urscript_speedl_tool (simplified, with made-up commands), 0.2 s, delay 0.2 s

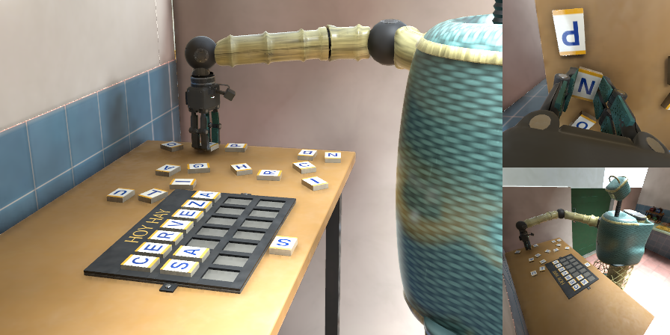R -134 481 1714, 0 100 0, -49 0 -87, 39. Base. Camera 508, -1 31 95, 100 3 0

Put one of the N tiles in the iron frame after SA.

speedl(in_tool([0.080, 0.119, -0.077, 0.00, -0.01, 0.66]), a=5)
rq_move(180)
set_base([0.000, 0.000, 0.00])
